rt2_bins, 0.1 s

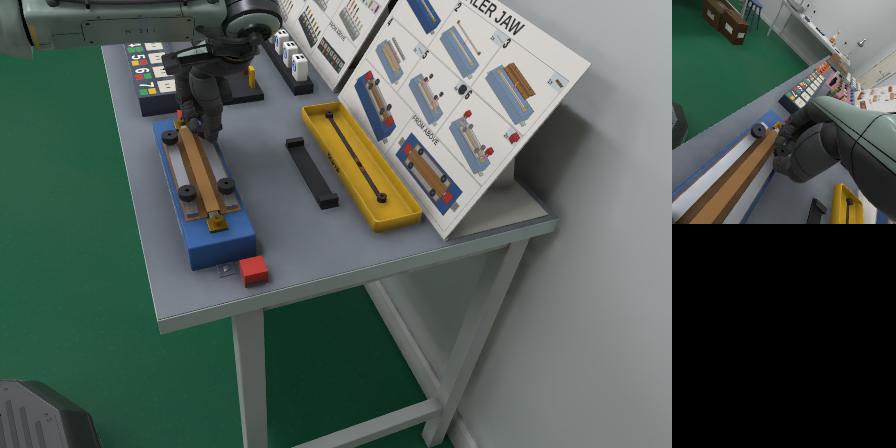R 605 24 876, 0 -1 -100, -6 100 -1, 15, tips 19 40 148, 31 75 150, 8 73 150, -13 49 71. Base. Camera 375 -690 1361, 42 60 -68, 86 -51 7

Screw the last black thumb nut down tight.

0 128 129 128 128 127 96 255 128 128 128 128 128 128 128 128 128 128 128 128 128 128 128
